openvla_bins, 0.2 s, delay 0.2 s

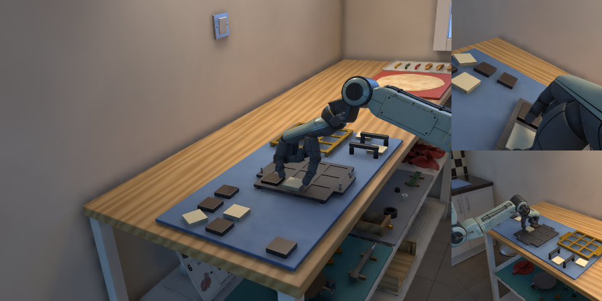R 174 63 1097, -10 96 26, -82 -23 52, 29, tips 20 24 148, 19 90 150, 8 53 79, -13 50 70. Camera 559, -9 -92 -39

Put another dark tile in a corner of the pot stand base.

96 125 130 121 127 127 69 128 128 128 128 128 128 128 128 129 128 128 129
